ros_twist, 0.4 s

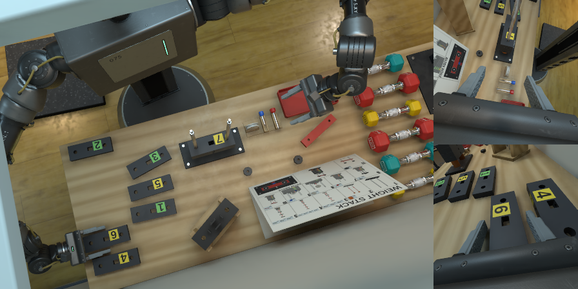R 545 -388 17, 13 90 -41, 99 -15 0, 72. L 444 342 286, -10 -64 -77, -99 15 0, 72. Base. Camera 620 11 1311, -16 8 -98, 42 91 0

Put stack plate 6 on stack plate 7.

right_twist: {linear: {x: 0.000, y: 0.001, z: -0.001}, angular: {x: 0.00, y: 0.00, z: 0.00}}
right_gripper: {position: 0.032}
left_twist: {linear: {x: 0.000, y: 0.000, z: 0.000}, angular: {x: 0.00, y: 0.00, z: 0.00}}
left_gripper: {position: 0.072}
cmd_vel: {linear: {x: 0.000, y: 0.000}, angular: {z: 0.000}}
